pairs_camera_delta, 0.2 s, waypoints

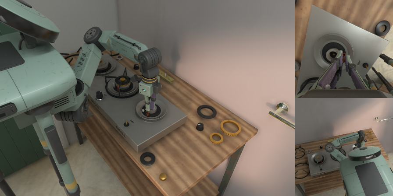R 7 37 1054, -1 76 65, -49 57 -66, 6. Base. Camera 840, 1 -76 -65

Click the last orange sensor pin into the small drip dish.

position x=+0 y=+9 z=+8 grip=-6 | base forward=+0 left=+0 turn_left=+0.0
